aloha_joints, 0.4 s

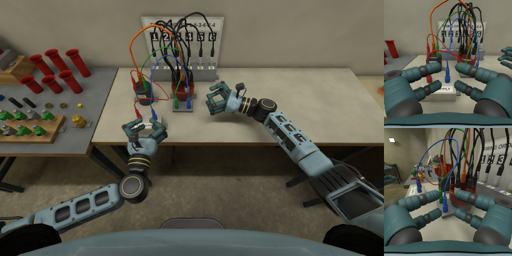R joints 29 27 -37 70 136 -50 -10, 577 -53 108, 35 94 2, 94 -35 0, 22, tips 19 -19 109, 19 19 109, -19 18 109, -19 -19 109. L joints 1 47 -59 128 111 65 5, 446 146 125, 100 -2 1, -2 -100 0, 21, tips 19 19 109, 19 -18 109, -19 -19 109, -19 19 109. Torso joints 736. Base. Head 0 57. Camera 122 0 572, 54 0 -84, 0 -100 0
[0.021, 0.822, -1.024, 2.233, 1.939, 1.131, 0.081, 0.19, 0.019, 0.019, 0.109, 0.019, -0.018, 0.109, -0.019, -0.019, 0.109, -0.019, 0.019, 0.109, 0.511, 0.475, -0.645, 1.218, 2.366, -0.872, -0.182, 0.19, 0.019, -0.019, 0.109, 0.019, 0.019, 0.109, -0.019, 0.018, 0.109, -0.019, -0.019, 0.109, 0.736, 0.000, 0.000, 0.000, 0.002, 0.993]

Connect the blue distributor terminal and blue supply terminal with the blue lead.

[-0.065, 0.869, -1.062, 2.338, 1.855, 1.207, 0.068, 0.19, 0.019, 0.019, 0.109, 0.019, -0.019, 0.109, -0.019, -0.019, 0.109, -0.019, 0.019, 0.109, 0.507, 0.551, -0.614, 1.223, 2.409, -0.939, -0.174, 0.20, 0.019, -0.019, 0.110, 0.019, 0.019, 0.109, -0.019, 0.019, 0.109, -0.019, -0.019, 0.109, 0.736, 0.000, 0.000, 0.000, -0.001, 0.993]
